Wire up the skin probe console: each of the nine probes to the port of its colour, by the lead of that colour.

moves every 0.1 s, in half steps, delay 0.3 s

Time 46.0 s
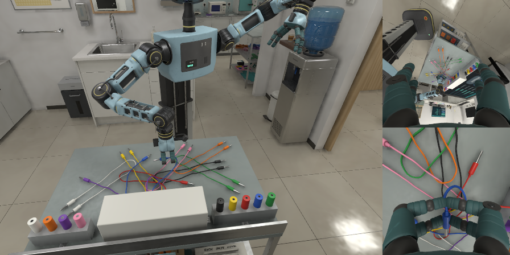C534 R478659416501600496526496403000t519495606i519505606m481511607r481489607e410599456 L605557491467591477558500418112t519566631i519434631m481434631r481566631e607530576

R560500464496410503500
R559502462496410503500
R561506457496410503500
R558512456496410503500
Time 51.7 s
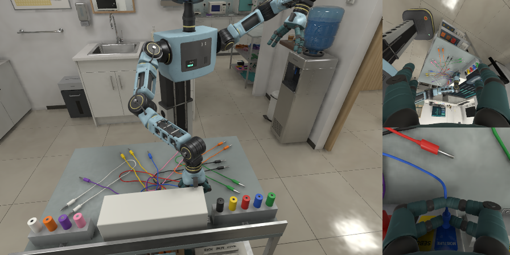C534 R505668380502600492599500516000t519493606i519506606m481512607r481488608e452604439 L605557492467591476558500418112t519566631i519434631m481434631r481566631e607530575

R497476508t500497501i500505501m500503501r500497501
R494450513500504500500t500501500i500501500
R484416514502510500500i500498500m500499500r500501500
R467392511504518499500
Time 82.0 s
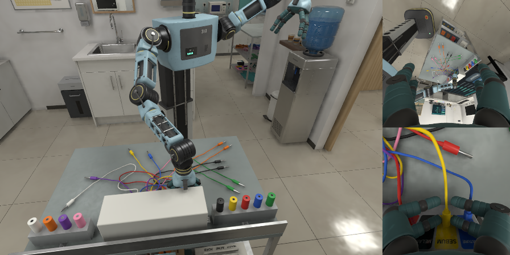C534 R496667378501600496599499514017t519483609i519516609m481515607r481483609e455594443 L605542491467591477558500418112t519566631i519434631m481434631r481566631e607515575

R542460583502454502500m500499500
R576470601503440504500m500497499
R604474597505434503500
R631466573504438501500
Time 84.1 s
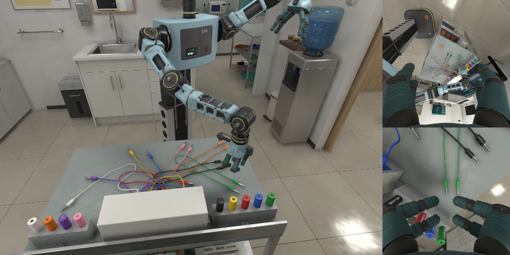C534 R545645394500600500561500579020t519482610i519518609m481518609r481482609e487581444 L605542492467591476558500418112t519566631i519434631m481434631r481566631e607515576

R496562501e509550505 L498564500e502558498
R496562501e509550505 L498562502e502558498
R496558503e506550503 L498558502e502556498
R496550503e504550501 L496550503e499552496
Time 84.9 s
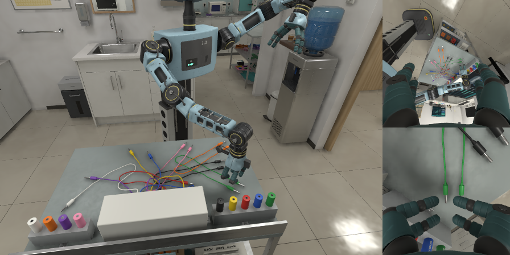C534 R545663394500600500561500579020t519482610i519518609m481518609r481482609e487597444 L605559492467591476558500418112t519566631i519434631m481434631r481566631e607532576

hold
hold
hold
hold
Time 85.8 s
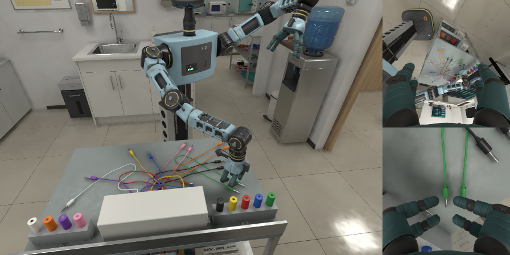C534 R545665394500600500561500579020t519482610i519518609m481518609r481482609e487601444 L605562492467591476558500418112t519566631i519434631m481434631r481566631e607535576

R482560513
R489550508
R495536505
R496524503
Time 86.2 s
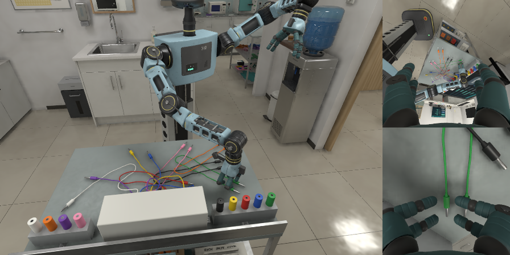C534 R542673396500600499561501579026t519479610i519521609m481521609r481479609e482607445 L605562492467591476558500418112t519566631i519434631m481434631r481566631e607535576

R493516505
R489510508500500500500
R489506508
hold
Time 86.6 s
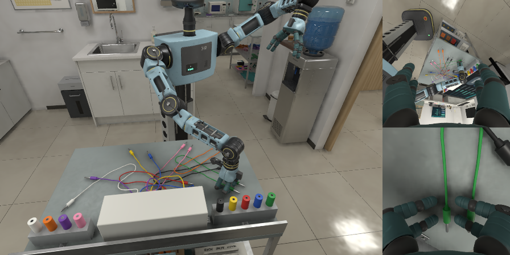C534 R541680397500600499561501579026t519479610i519521609m481521609r481479609e484607446 L605562491467591476558500418112t519566631i519434631m481434631r481566631e607535576

hold
hold
Rt500505500i500495500m500495500r500505500
hold
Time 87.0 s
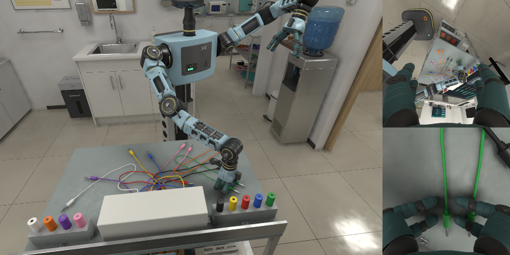C534 R540680397500600499561501579025t519479609i519521609m481521609r481479609e483608446 L605562492467591476558500418112t519566631i519434631m481434631r481566631e607535576

Rt500505500
Rt500505500i500496500m500496500r500505500
Rt500505501i500496501m500496501r500504501
Ri500496501m500496501r500504501
Rt500504501i500496501m500496501r500504501
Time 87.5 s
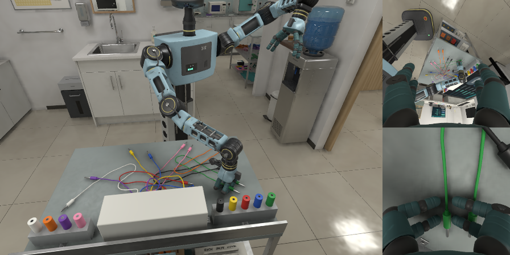C534 R540681397500600499561501579014t519485609i519516608m481516608r481484608e482608446 L605562492467591476558500418112t519566631i519434631m481434631r481566631e607535576

Rt500505500i500495500m500501500r500499500
Rt500505500i500495500
Rt500505500i500495500
Rt500505500i500495500
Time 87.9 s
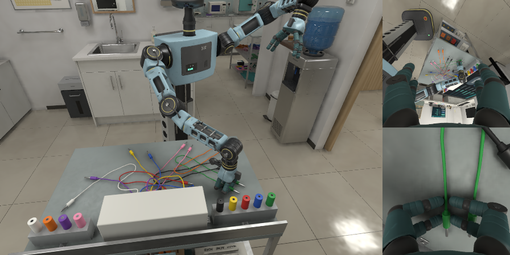C534 R540680398500600499561501579004t519490609i519511609m481513609r481487609e482609446 L605562492467591476558500418112t519566631i519434631m481434631r481566631e607535576

Rt500503500i500495500
Rt500506494i500490492m500489493r500511493
Rt500512487i500481481m500480483r500520483
Rt500517481i500476471m500475474r500525474
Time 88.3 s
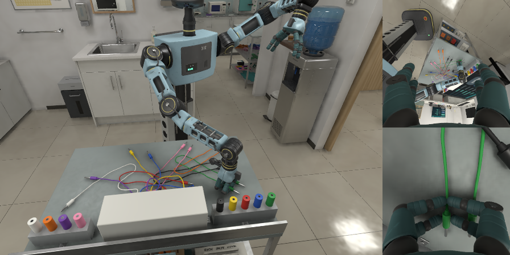C534 R540680398500600499561501579000t519494610i519508610m481515609r481485609e483608446 L605562492467591476558500418112t519566631i519434631m481434631r481566631e607535576

Rt500516483i500477473m500477476r500523476
Rt500515486i500478476m500478478r500522478
hold
R496500503
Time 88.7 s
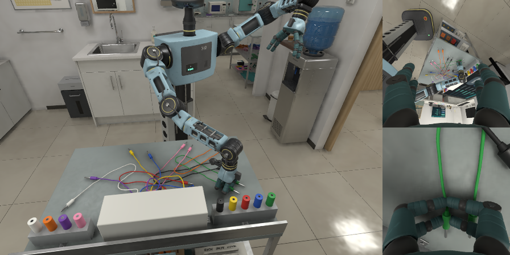C534 R540681398500600499561501579000t519496607i519506607m481511607r481489607e483609446 L605562492467591476558500418112t519566631i519434631m481434631r481566631e607535576

R496492503
R496480503
R496460503
R496444503
R496440503
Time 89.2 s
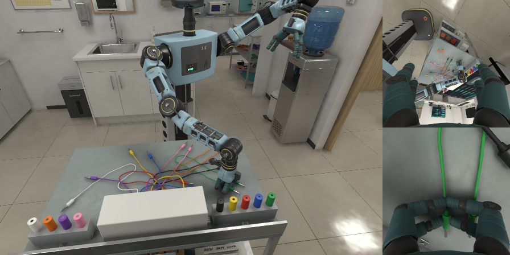C534 R540680398500600499561501579000t519496607i519506607m481511607r481490607e482609446 L605562492467591476558500418112t519566631i519434631m481434631r481566631e607535576

R498446502
R498464500
hold
hold
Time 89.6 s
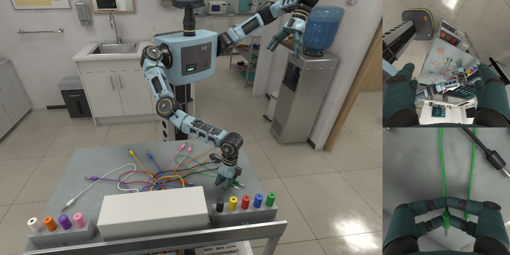C534 R540673398500600499561501579000t519496607i519506607m481511607r481490607e479609444 L605562492467591476558500418112t519566631i519434631m481434631r481566631e607535576

hold
hold
hold
hold
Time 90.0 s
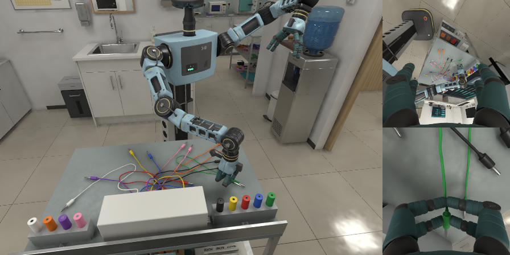C534 R540669397500600499561501579000t519496607i519506607m481511607r481490607e478608443 L605562491467591476558500418112t519566631i519434631m481434631r481566631e607535576

R497498505
hold
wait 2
R494476501500506500500
R484454500500514500500
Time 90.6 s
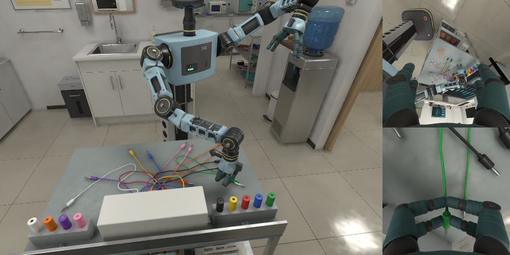C534 R540669398500600499561501579000t519496607i519505607m481511607r481490607e478608443 L605562492467591476558500418112t519566631i519434631m481434631r481566631e607535576

R448444501498532498500
R406450503498548498500
R367464502498556498500
R345474503498556498500i500478473m500478477
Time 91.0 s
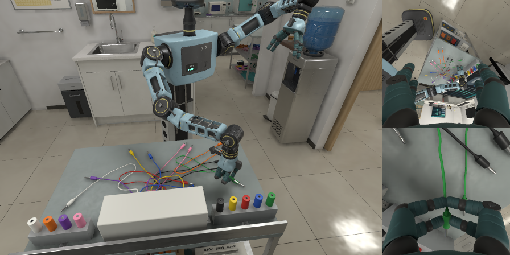C534 R537663398500600499567501574000t519496607i519506607m481511607r481490607e474608442 L606562492467591476558500418112t519566631i519434631m481434631r481566631e607535576

R337484502498550500500e352510510
R335492501498546500500
R336498498500542500500t500515485
R336502496500538498500
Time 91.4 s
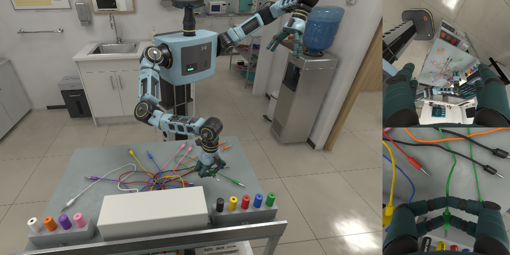C534 R514658398501600496587501549000t519496607i519506608m481511607r481490607e450613442 L605562491467591476558500418112t519566631i519434631m481434631r481566631e607535576

R337508490498534498500
R344516481498532500500
R372530467498528500500
R407542456500524500500
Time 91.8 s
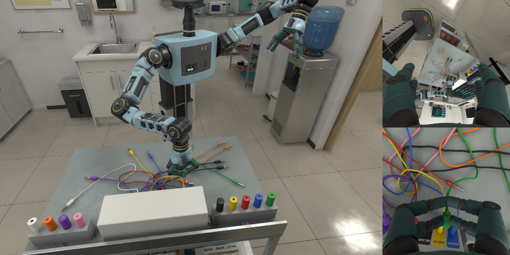C534 R490658397501600495595500531000t519496607i519506608m481511607r481490607e431611446 L605562491467591477558500418112t519566631i519434631m481434631r481566631e607535576

R450544456500516500500
R479538465
R497524478
hold
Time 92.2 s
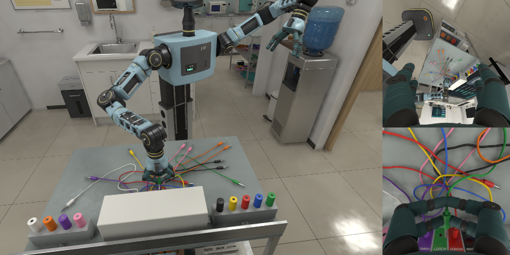C534 R469663391501600495599499515000t519496608i519506608m481511607r481490607e417605451 L605562491467591476558500418112t519566631i519434631m481434631r481566631e607535576

R500502500
R498498502498500500500
hold
hold
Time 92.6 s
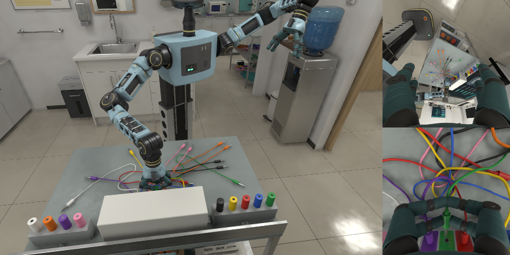C534 R468668387501600495599500513000t519496608i519506608m481511607r481490607e419607450 L605562491467591477558500418112t519566631i519434631m481434631r481566631e607535576

hold
R501500496502496500500
R500500488504494501500
R502500484504494501500
R502498486
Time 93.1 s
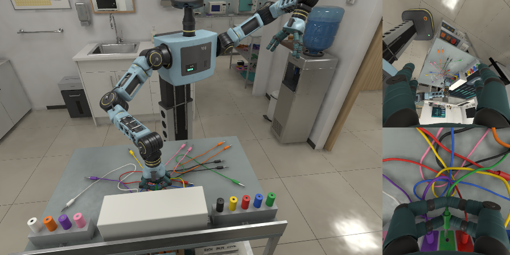C534 R468667387501600494599500513000t519496608i519506608m481511607r481490607e419607450 L605562491467591477558500418112t519566631i519434631m481434631r481566631e607535576

R502498486500498500500
R502498486
R500498486
R502498488
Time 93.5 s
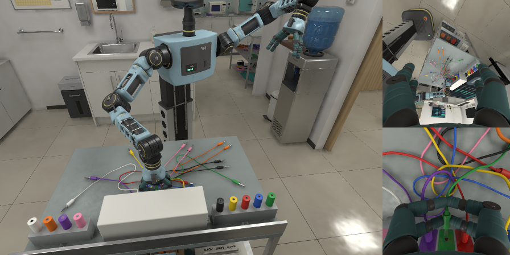C534 R468668385500600497599500516000t519496608i519506608m481511607r481490607e423608448 L605562491467591477558500418112t519566631i519434631m481434631r481566631e607535576

R501498492
hold
Rm500478477
hold
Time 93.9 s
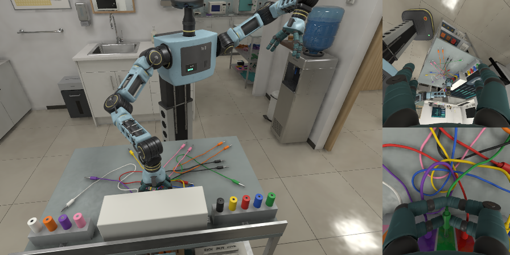C534 R469668382500600497599500516000t519496608i519506608m481511607r481490607e425608447 L605562491467591476558500418112t519566631i519434631m481434631r481566631e607535576

hold
Rr500522477
hold
R500498502
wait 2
R501498494
R502496486500502500500
R503496479t500514486i500479476m500479479r500520480
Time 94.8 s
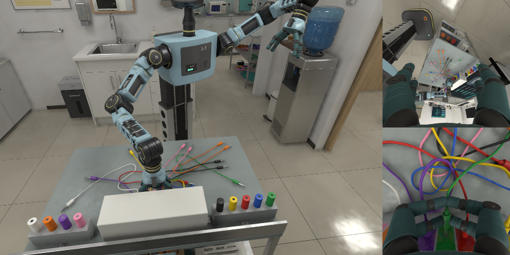C534 R469668381500600496599500516000t519496608i519506608m481511607r481490607e425608447 L605562491467591477558500418112t519566631i519434631m481434631r481566631e607535576

R505496475t500513487i500480478m500480481r500520482
R504500473500502500500t500514487i500479477r500520481
R504500473t500513488i500480479m500481482r500519482
R504500471t500512489i500481481m500482484r500518484
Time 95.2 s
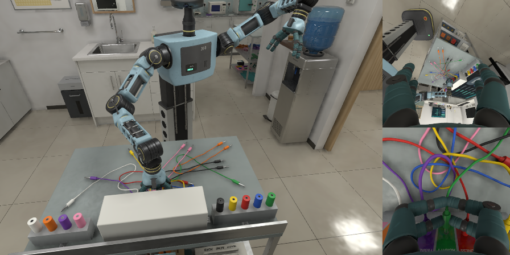C534 R469667379500600496599500515000t519496608i519506608m481511607r481490607e428608445 L605562492467591476558500418112t519566631i519434631m481434631r481566631e607535576

R504502471t500512490i500482483m500484487r500516486
R503502477t500510492i500484486m500486490r500514489
Rt500509493i500487488m500489492r500512491
Rt500507495i500489491m500491495r500509494
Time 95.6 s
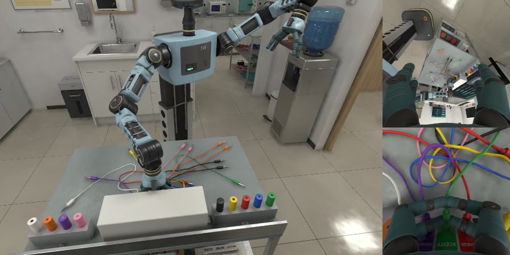C534 R470667376500600496599500514000t519495608i519506609m481510607r481490607e432608444 L605562492467591476558500418112t519566631i519434631m481434631r481566631e607535575

Rt500505496i500492494m500494497r500507496
Rt500504498i500495496m500497499r500504498
Rt500503498i500496497m500498499r500503499
hold
